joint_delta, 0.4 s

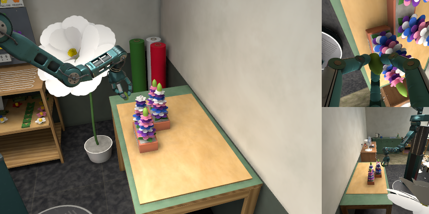R joints 5 34 69 22 -108 72, 577 -45 999, 15 -28 -95, 27 -91 32, 22, tips 0 -19 152, 16 10 152, -17 10 152. Torso joints 842. Base. Camera -191 -1028 1731, 61 57 -55, 68 -73 -1

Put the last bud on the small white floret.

R553626399516511594485t500507497i490494496m509494496 B500500500
